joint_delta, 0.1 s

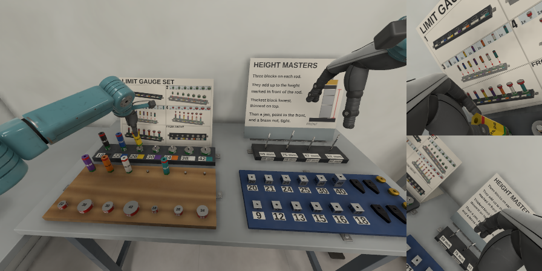R joints 96 55 -41 113 74 -111 46, 480 -291 303, 0 0 -100, 100 0 0, 96, tips 15 -12 123, 21 106 124, 4 106 125. L joints 95 26 -80 61 50 -77 62, 708 240 102, 0 0 -100, -91 -41 0, 6, tips 16 -31 124, 16 -61 126, 7 -44 63. Torso joints 261. Base. Camera 174 -4 463, 81 -4 -59, -5 -100 0

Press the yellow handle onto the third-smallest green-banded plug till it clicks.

L505485485493479488501494t501487496i502512496m500500500 B500500500
